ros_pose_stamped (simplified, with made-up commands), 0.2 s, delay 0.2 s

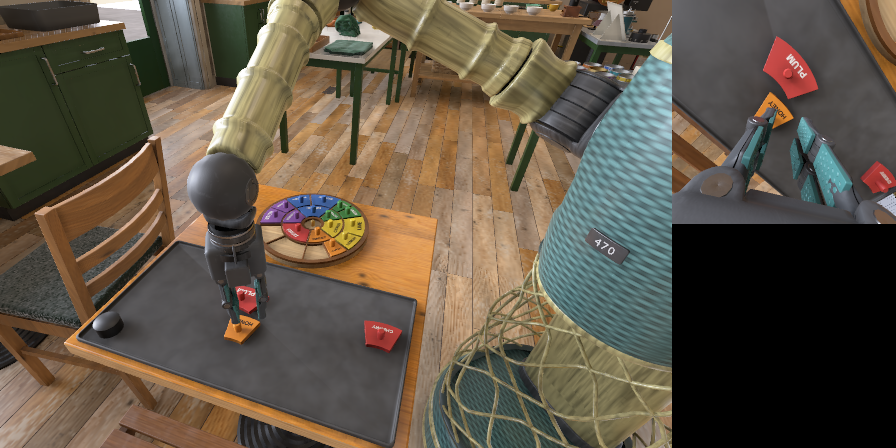R 730 -185 828, -1 -1 -100, -99 11 1, 30. Base. Camera 742 229 1299, -30 -74 -61, -93 36 3
pose: {position: {x: 0.7300, y: -0.1854, z: 0.8278}, orientation: {x: 0.665, y: -0.746, z: -0.001, w: 0.005}}
gripper: {position: 0.0302}
base: {forward: 0.0000, left: 0.0000, turn_left: 0.000}

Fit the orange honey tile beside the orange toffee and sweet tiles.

pose: {position: {x: 0.7518, y: -0.1707, z: 0.8114}, orientation: {x: 0.721, y: -0.693, z: 0.004, w: 0.000}}
